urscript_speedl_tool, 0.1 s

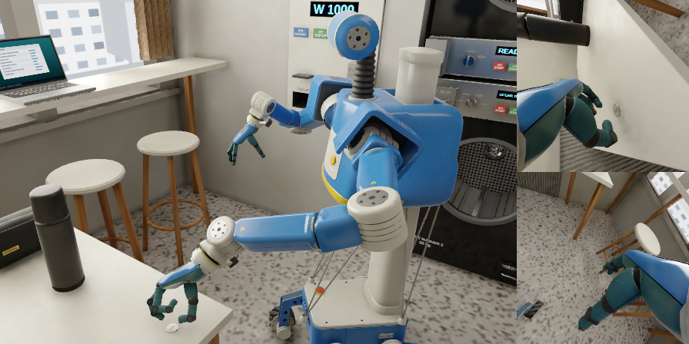R -42 602 1429, 21 98 1, -97 21 -7, 96, tips 15 -12 123, 21 106 124, 4 106 125. L -191 656 647, -11 76 -63, 99 0 -17, 18, tips 17 -24 107, 17 -70 107, 6 -44 74. Base. Camera 679, 0 42 91, 100 0 0

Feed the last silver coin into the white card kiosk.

speedl(in_tool([0.000, 0.000, 0.000, 0.00, 0.00, 0.00]), a=5) # right
rq_move(0) # right
set_thumb([0.000, 0.000, 0.000]) # right
set_index([0.000, 0.000, 0.000]) # right
set_middle([0.000, 0.000, 0.000]) # right
speedl(in_tool([0.039, -0.004, 0.043, 0.00, 0.00, 0.00]), a=5) # left
rq_move(205) # left
set_thumb([0.000, 0.000, 0.000]) # left
set_index([0.000, 0.000, 0.000]) # left
set_middle([0.000, 0.000, 0.000]) # left
set_base([0.000, 0.000, 0.00])
